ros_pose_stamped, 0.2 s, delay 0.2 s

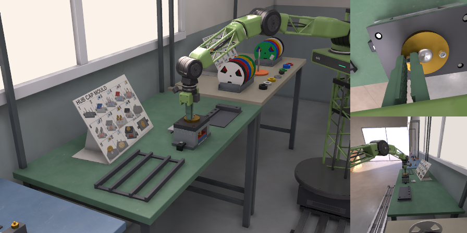R 1140 278 113, 0 0 -100, -71 -70 0, 8. Base. Camera 1748 1817 788, -31 -88 -37, -94 34 -2
pose: {position: {x: 1.1396, y: 0.2784, z: 0.1125}, orientation: {x: 0.922, y: -0.388, z: 0.000, w: 0.001}}
gripper: {position: 0.0078}
base: {forward: 0.0000, left: 0.0000, turn_left: 0.000}

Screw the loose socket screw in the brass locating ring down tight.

pose: {position: {x: 1.1397, y: 0.2785, z: 0.1126}, orientation: {x: 0.828, y: -0.561, z: 0.000, w: 0.001}}
gripper: {position: 0.0000}
base: {forward: 0.0001, left: -0.0001, turn_left: 0.000}
